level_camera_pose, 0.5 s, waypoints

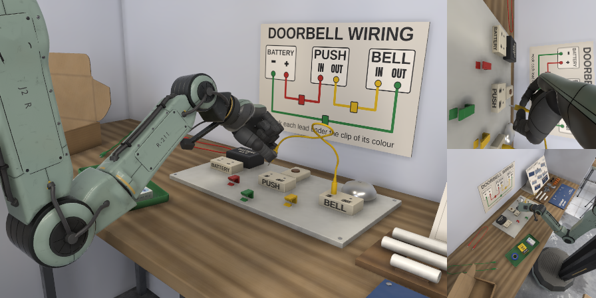R 124 275 869, 74 67 -8, 19 -9 98, 0, tips 23 42 128, 25 66 131, 8 54 76, -14 51 67. Camera 377, 0 29 96, 100 0 0
R531569467574567492519491598000t500500500i500500500m500500500r500500500

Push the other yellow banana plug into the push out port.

R538574473589543488519489598000t501510496i501490495r500499501
